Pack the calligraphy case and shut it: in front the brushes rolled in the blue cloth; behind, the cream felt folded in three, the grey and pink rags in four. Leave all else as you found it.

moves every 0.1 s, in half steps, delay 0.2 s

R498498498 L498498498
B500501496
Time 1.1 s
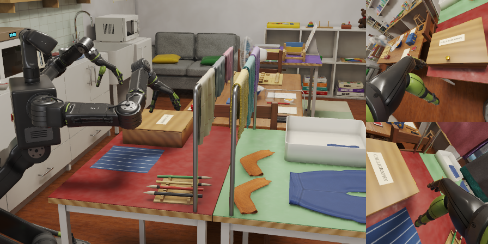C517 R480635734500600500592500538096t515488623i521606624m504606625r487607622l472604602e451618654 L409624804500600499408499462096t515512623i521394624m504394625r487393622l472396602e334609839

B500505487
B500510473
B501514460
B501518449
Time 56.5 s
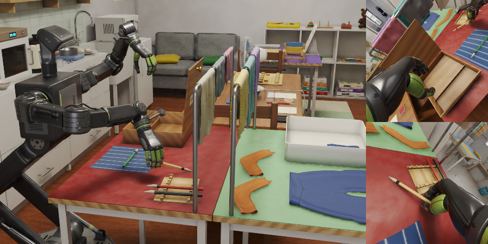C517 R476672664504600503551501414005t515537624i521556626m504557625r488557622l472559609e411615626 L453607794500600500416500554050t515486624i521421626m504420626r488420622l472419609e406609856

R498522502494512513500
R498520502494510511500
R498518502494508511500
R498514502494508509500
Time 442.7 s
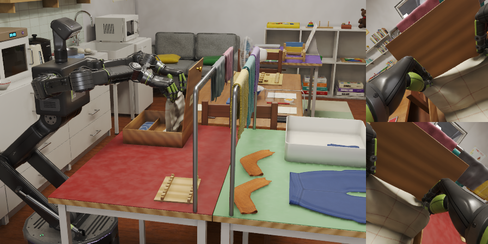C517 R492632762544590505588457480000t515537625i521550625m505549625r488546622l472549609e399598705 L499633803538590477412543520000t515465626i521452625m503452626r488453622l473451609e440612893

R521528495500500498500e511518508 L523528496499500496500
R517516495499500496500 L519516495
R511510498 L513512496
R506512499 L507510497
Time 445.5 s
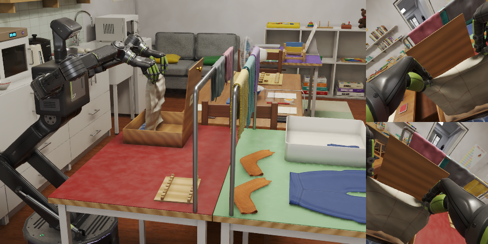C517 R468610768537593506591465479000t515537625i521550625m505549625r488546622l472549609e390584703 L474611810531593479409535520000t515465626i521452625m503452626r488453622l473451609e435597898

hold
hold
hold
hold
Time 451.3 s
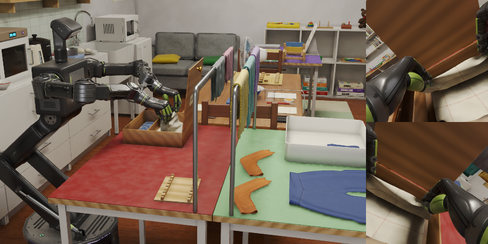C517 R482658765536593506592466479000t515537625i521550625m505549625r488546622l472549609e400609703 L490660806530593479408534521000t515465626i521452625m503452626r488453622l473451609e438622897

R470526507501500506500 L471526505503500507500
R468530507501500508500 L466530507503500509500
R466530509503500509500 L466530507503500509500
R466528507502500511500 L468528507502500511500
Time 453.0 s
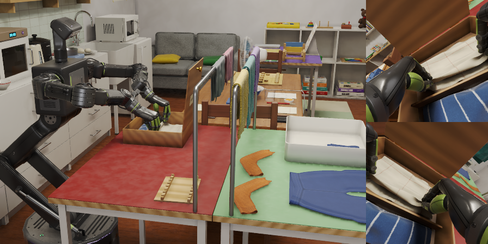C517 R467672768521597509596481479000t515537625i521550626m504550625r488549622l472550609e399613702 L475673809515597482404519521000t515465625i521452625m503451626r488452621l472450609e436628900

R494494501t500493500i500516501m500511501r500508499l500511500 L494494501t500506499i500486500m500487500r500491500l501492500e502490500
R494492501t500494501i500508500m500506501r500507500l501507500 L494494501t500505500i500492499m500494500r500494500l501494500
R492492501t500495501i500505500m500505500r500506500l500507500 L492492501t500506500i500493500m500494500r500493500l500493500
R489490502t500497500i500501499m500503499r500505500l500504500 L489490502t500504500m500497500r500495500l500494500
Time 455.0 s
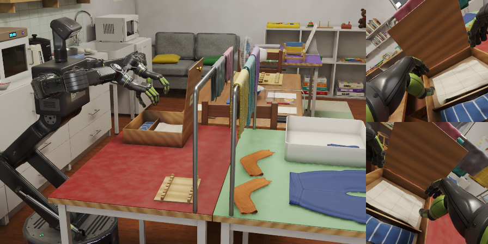C517 R463632769535593507592467479046t515517625i521577625m504578625r488578621l473580609e392595700 L470633810529593479408533521046t515484624i521423626m504422625r487422621l472420609e436609902

R505424495498500488500 L505420495498500488500e499464492
R507422493498500488500 L507420493498500488500e498460489
R508422489496500489500 L509420491498500489500
R510422489496500487500 L512420490498500489500
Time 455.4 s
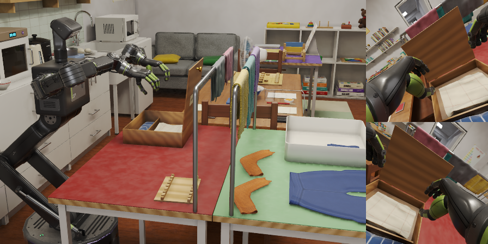C517 R464617768542590506589460480046t515517625i521577625m504578625r488578621l473580609e389589700 L472618809537590477411541520046t515484624i521423626m504422625r487422621l472420609e436602900

R512422488498500488500 L514422490498500489500
R512424488498500489500 L514424490496500487500
R510432489498500489500e489476504 L514432490498500489500
R509442491498500489500e491478505 L511442492497500491500
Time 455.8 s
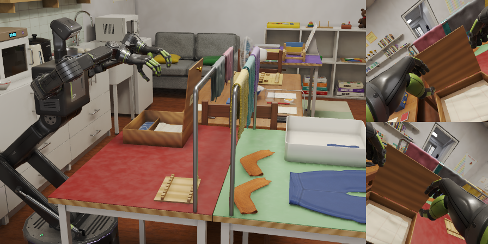C517 R468599765550586503585451481046t515517625i521577625m504578625r488578621l473580609e387584700 L477599806545586475415549519046t515484624i521423626m504422625r487422621l472420609e436596896

R507458493 L507458493497500493500
R503472494499500496500 L505472495499500494500
R500486498 L500484498
hold
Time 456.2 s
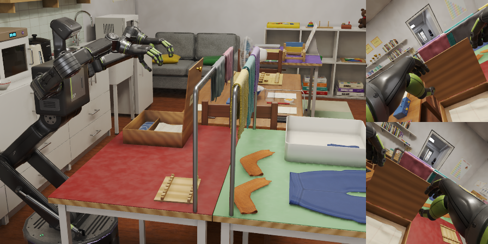C517 R470591763554584503583447481046t515517625i521577625m504578625r488578621l473580609e385580701 L479591805548584475417553519046t515484624i521423626m504422625r487422621l472420609e436592894

hold
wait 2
L500498500
R498490500e500492500 L498488500e498488502
R498474500e500478500 L498474500e498474502
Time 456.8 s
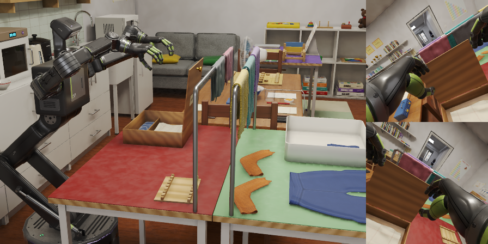C517 R470591763554584502583447482046t515517625i521577625m504578625r488578621l473580609e385580701 L479591805549584475418553519046t515484624i521423626m504422625r487422621l472420609e436592893

R498456502e500464500 L498458502e500462500
R498446502e500454502 L498448502e500456498
R498448502e500454502 L498448502e500454498
R498452502e500458500 L496452499e500456498
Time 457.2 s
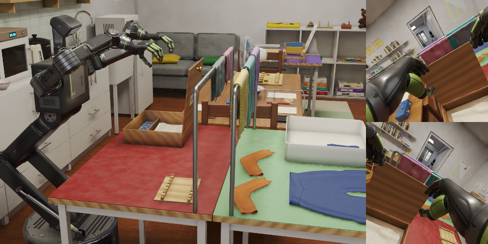C517 R470583763554584502583447482046t515517625i521577625m504578625r488578621l473580609e385573701 L479583805549584475418554519046t515484624i521423626m504422625r487422621l472420609e436584893

R498456500e500460500 L496456499e500458500
R498460500e500462498 L498460500e500462500
R496460499e500462498 L498460502e500462500
R496464501e500462498 L498464502e502462502
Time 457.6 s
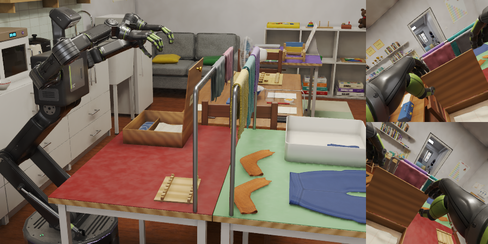C517 R470574763554584502583447482046t515517625i521577625m504578625r488578621l473580609e385564701 L479574805549584475418553519046t515484624i521423626m504422625r487422621l472420609e436575893

R498474502e502470498 L498476502e502470502
Re502486498 L498490500
L498498500
hold
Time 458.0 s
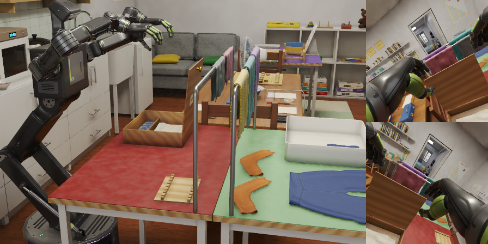C517 R470568763554584502583447482046t515517625i521577625m504578625r488578621l473580609e385557701 L479568805549584475418553519046t515484624i521423626m504422625r487422621l472420609e436568894

hold
hold
B500498500
B502492500
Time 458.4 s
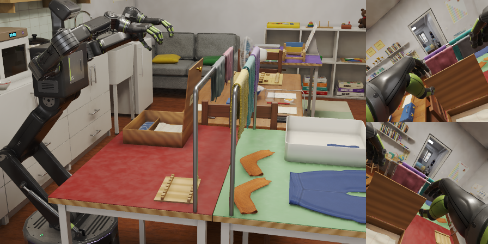C517 R470568763554584502583447481046t515517625i521577625m504578625r488578621l473580609e385558701 L479568805549584475418553519046t515484624i521423626m504422625r487422621l472420609e436569894

B504483500
B506472500
B509462500
B511454501
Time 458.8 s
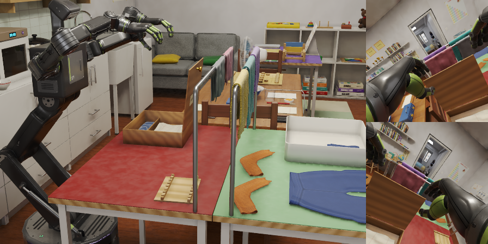C517 R470568758554584502583447482046t515517625i521577625m504578625r488578621l473580609e385558694 L479568799548584474418553519046t515484624i521423626m504422625r487422621l472420609e436568886

B512448501
B513443500
B514440500
B514439500
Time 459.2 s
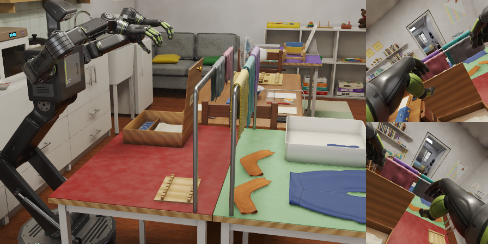C517 R470568737554584502583447482046t515517625i521577625m504578625r488578621l473580609e385558671 L479568778549584475418553519046t515484624i521423626m504422625r487422621l472420609e436569864

B513439500
B513441501
B512446501
B511452500
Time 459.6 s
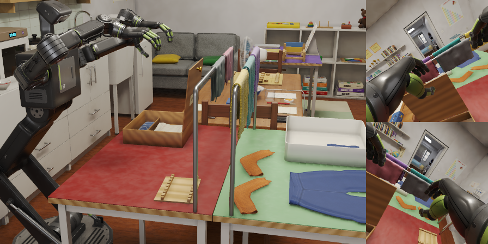C517 R470568710554584503583447482046t515517625i521577625m504578625r488578621l473580609e386558645 L479568752549584475418553519046t515484624i521423626m504422625r487422621l472420609e435569837

B509459500
B507468500
B505478500
B503489500
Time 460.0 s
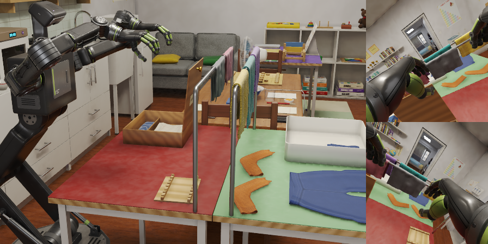C517 R470568689554584503583447482046t515517625i521577625m504578625r488578621l473580609e386557626 L479568731549584475418553519046t515484624i521423626m504422625r487422621l472420609e435569819

hold
hold
R497498504
hold
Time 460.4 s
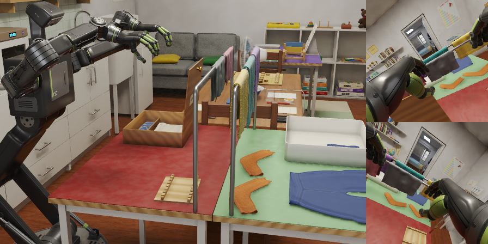C517 R470568685554584503583447482046t515517625i521577625m504578625r488578621l473580609e386557623 L479568727549584475418553519046t515484624i521423626m504422625r487422621l472420609e435569816

hold
hold
hold
hold
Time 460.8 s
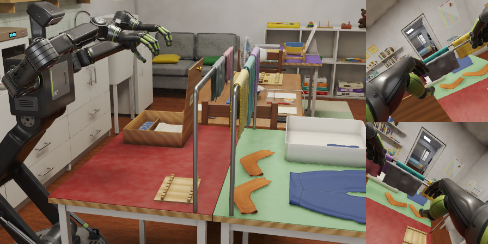C517 R470568685554584503583447482046t515517625i521577625m504578625r488578621l473580609e386558623 L479568727549584475418553519046t515484624i521423626m504422625r487422621l472420609e436569816

hold
R516492503 L516494503
R538488504 L538488502
R560486506498500498500 L560486506500500498500
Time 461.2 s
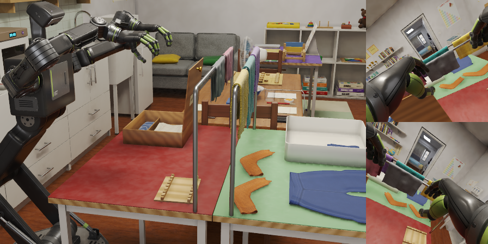C517 R470568686554584503583447482046t515517625i521577625m504578625r488578621l473580609e386558623 L479568727549584475418554519046t515484624i521423626m504422625r487422621l472420609e436569815

R576484506 L574486506
R584482507499500496500 L582486505498500498500
R584486505 L582488505e507502483
R583490501501502496500 L581490503499500496500
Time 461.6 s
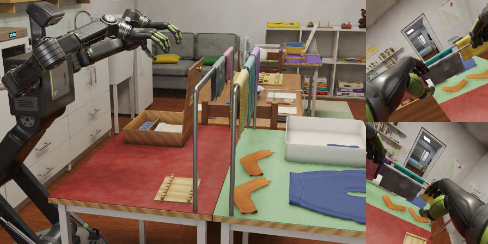C517 R485565687555584502583446482046t515517625i521577625m504578625r488578621l473580609e394557631 L494566728549583475418554519046t515484624i521423626m504422625r487422621l472420609e437571813

R579492499501502494500 L579494499
R575498498 L576500496
R576504496499500496500 L574506496498500498500
R572512495 L570512495499500496500
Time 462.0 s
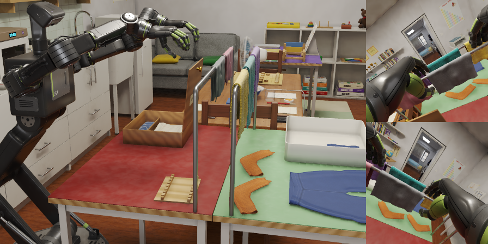C517 R506564687557582502581445481046t515517625i521577625m504578625r488578621l473580609e403559641 L515564728550583475419555519046t515484624i521423626m504422625r487422621l472420609e439571807

R568514495 L566516494
R558516495499500496500 L556516493
R545516495 L544518493e507504469
R529514495 L531514495
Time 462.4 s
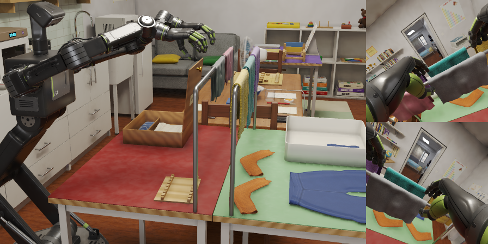C517 R521567686557582501581444482046t515517625i521577625m504578625r488578621l473580609e410563651 L530568728551582474420556519046t515484624i521423626m504422625r487422621l472420609e442574800

R517508495 L517506497
R507504497 L507502497
hold
hold
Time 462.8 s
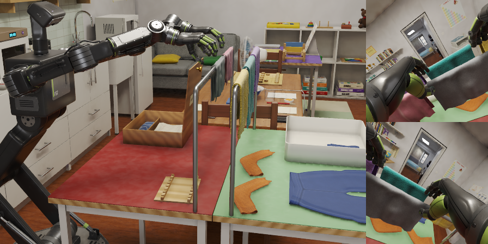C517 R526570686558581501580443482046t515517625i521577625m504578625r488578621l473580609e412565654 L535571727552582474420557518046t515484624i521423626m504422625r487422621l472420609e443574796

hold
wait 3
R494496497
hold
hold
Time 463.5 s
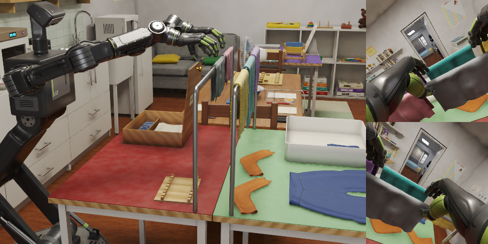C517 R526570685558581501580443482046t515517625i521577625m504578625r488578621l473580609e412565654 L535571727552581474420557518046t515484624i521423626m504422625r487422621l472420609e443574796

hold
R502506498 L500504498
R509514497502500500500 L507514497
R513522496502500502500 L513524492500500502500
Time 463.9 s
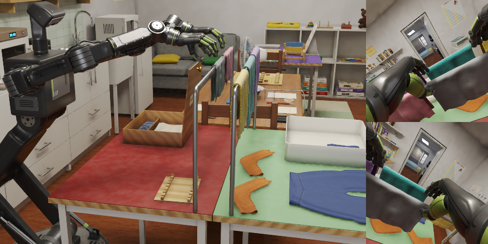C517 R527570685558581501580443482046t515517625i521577625m504578625r488578621l473580609e412566654 L535571727552581474420557518046t515484624i521423626m504422625r487422621l472420609e443575796

R517526497 L516528490
R517528497502500502500 L516526490502500502500
R515524494502500502500 L513522492502500502500
R509516495500500502500 L509516495
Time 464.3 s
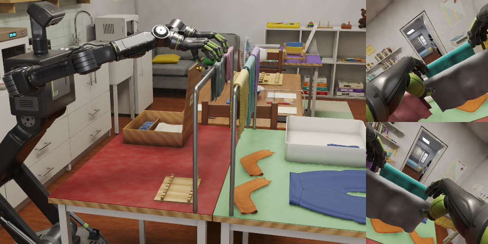C517 R531576684557582502581444481046t515517625i521577625m504578625r488578621l473580609e415569657 L539577725551582474419556518046t515484624i521423626m504422625r487422621l472420609e444577793

R504510499 L503510496
L498504498500500500500
R496500499
hold
